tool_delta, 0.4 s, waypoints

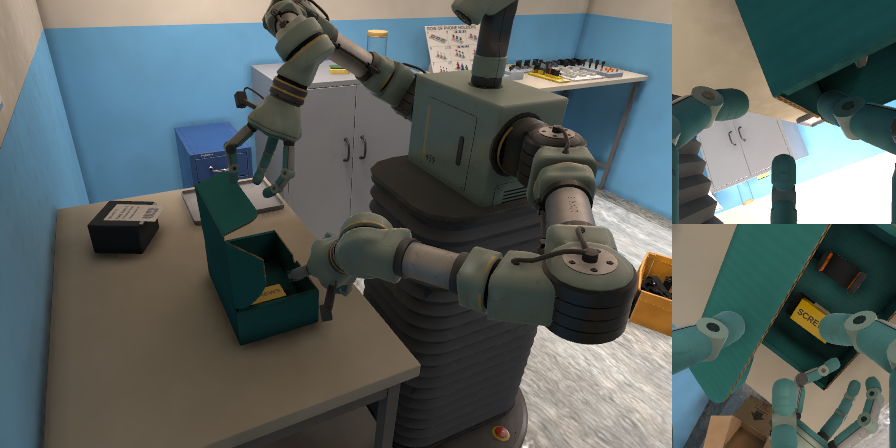R -133 347 748, -37 91 -18, 82 41 39, 53, tips 0 -36 146, 29 17 147, -29 17 146. L -22 519 724, -32 67 67, -90 1 -44, 50, tips 0 32 146, 29 -17 147, -29 -17 147. Base. Camera 602, 1 50 87, 100 -3 0

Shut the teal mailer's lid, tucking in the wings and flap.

R591473479472483544499t500503500i500500500m500500500 L498550404494507461501t500500500i500500500m500500500 B500500500
